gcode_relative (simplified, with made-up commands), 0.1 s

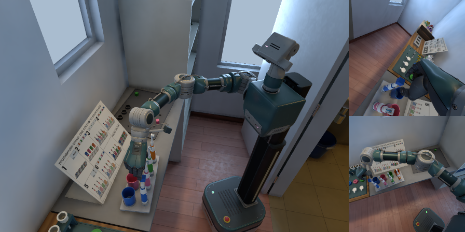R 686 126 250, 1 0 -100, 47 88 0, 19, tips 15 23 124, 15 71 125, 6 43 73, -10 41 64, -21 39 58. Base. Camera 749 643 1002, -26 -70 -66, -94 33 2

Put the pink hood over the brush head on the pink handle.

G91 G1 X-3.8 Y-15.8 Z3.0 A0.0 B0.0 C-1.7 S19.4
